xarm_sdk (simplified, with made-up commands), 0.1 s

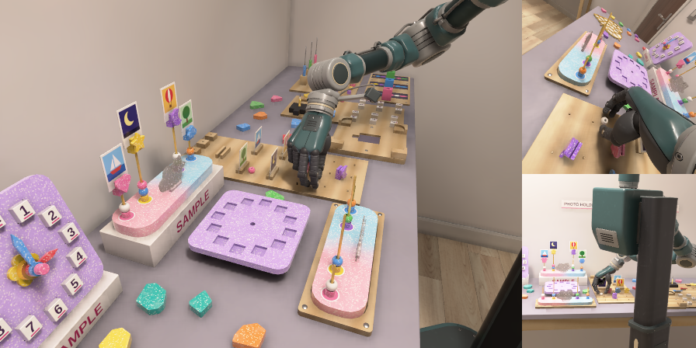R 400 -226 850, -5 6 -100, 69 72 0, 23, tips 15 28 124, 24 66 126, 6 66 125, -10 40 66, -22 39 60. Base. Camera 669 381 1255, -20 -83 -52, -97 23 1
arm.set_servo_cartesian([400.2, -225.5, 850.3, 179.7, -4.4, 136.4])
arm.set_gripper_position(200)
arm.move_thumb(15.3, 28.2, 123.9)
arm.move_index(24.1, 65.7, 125.6)
arm.move_middle(5.9, 65.9, 125.1)
arm.move_ring(-9.8, 40.4, 66.0)
arm.move_little(-21.5, 38.9, 59.6)
base.move(0.0, 0.0, 0.0)

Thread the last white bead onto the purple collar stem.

arm.set_servo_cartesian([400.7, -226.0, 844.3, 179.8, -4.4, 135.9])
arm.set_gripper_position(203)
arm.move_thumb(15.4, 27.9, 123.9)
arm.move_middle(5.9, 66.0, 125.0)
arm.move_ring(-9.9, 40.6, 65.6)
arm.move_little(-21.0, 39.0, 58.8)
